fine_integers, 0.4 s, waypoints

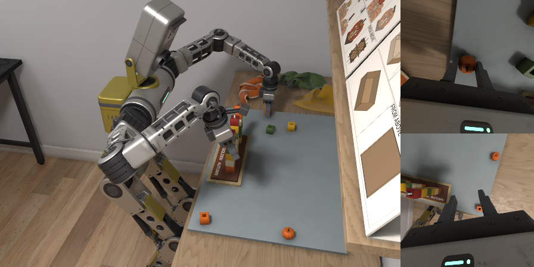R 409 -276 275, 34 16 -93, 42 -91 -1, 47. L 477 330 34, 0 0 -100, 0 -100 0, 36. Base. Camera 549 -1208 1027, -20 78 -59, 97 22 -4
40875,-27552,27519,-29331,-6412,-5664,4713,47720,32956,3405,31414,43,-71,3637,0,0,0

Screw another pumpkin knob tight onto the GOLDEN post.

40890,-27545,27516,-29331,-6412,-5665,4713,46521,28862,9908,31394,31,-58,2637,1,1,-3
